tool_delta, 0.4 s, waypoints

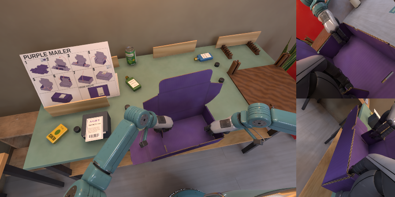R 292 696 299, 11 98 16, -99 10 7, 8, tips 16 39 124, 21 58 125, 4 65 124. L 42 659 302, -4 99 13, -96 0 -28, 8, tips 16 -33 125, 21 -57 126, 4 -55 126. Base. Camera 1517, -3 81 59, 100 4 0

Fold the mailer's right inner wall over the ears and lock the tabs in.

R500500500500500500492t502507498i499496499m500498499 L500504500500500500492t500491498i500507498m500505498 B500500500
